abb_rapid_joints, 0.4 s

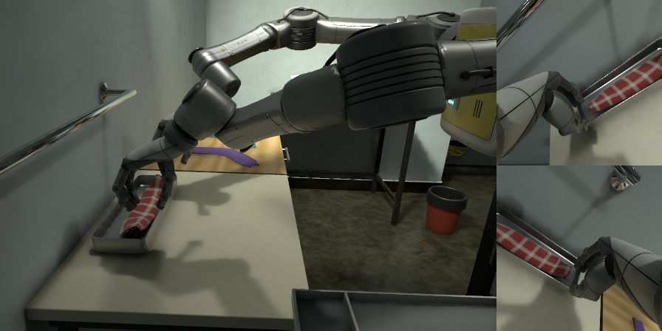R joints 88 38 -93 67 -116 48 -116, 796 -93 100, 7 0 -100, 100 1 7, 35, tips 14 25 134, 25 76 135, 7 76 135, -11 76 132. L joints 78 47 -92 90 43 -54 83, 792 162 100, 7 1 -100, -100 -1 -7, 35, tips 14 -25 134, 25 -76 135, 7 -77 135, -12 -77 132. Torso joints 703. Base. Camera 578 838 438, 2 -94 -35, -100 -3 3
T_ROB_R: MoveAbsJ [87.8,37.8,-93.2,67.0,-116.4,47.6,-116.3], vmax, fine, tool0;
T_ROB_R: g_MoveTo 34.9;
T_ROB_R: Set_thumb [14.4,25.2,134.0];
T_ROB_R: Set_index [25.0,76.2,135.3];
T_ROB_R: Set_middle [6.6,76.2,135.2];
T_ROB_R: Set_ring [-11.3,76.4,131.5];
T_ROB_L: MoveAbsJ [78.2,47.0,-92.1,90.2,43.2,-53.5,83.0], vmax, fine, tool0;
T_ROB_L: g_MoveTo 35.4;
T_ROB_L: Set_thumb [14.4,-24.8,133.9];
T_ROB_L: Set_index [24.8,-76.3,135.3];
T_ROB_L: Set_middle [6.5,-76.5,135.1];
T_ROB_L: Set_ring [-11.6,-76.9,131.6];
Set_torso [702.6];
Set_base [0.0,0.0,0.0];

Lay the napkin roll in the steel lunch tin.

T_ROB_R: MoveAbsJ [91.4,48.9,-93.8,87.2,-115.8,54.2,-109.4], vmax, fine, tool0;
T_ROB_R: g_MoveTo 35.3;
T_ROB_R: Set_thumb [14.6,25.2,134.0];
T_ROB_R: Set_middle [6.6,77.1,135.8];
T_ROB_L: MoveAbsJ [79.1,58.5,-90.9,109.5,44.7,-60.2,85.8], vmax, fine, tool0;
T_ROB_L: g_MoveTo 36.0;
T_ROB_L: Set_thumb [14.5,-24.4,134.5];
T_ROB_L: Set_index [24.5,-76.9,135.2];
T_ROB_L: Set_ring [-11.5,-77.2,131.6];
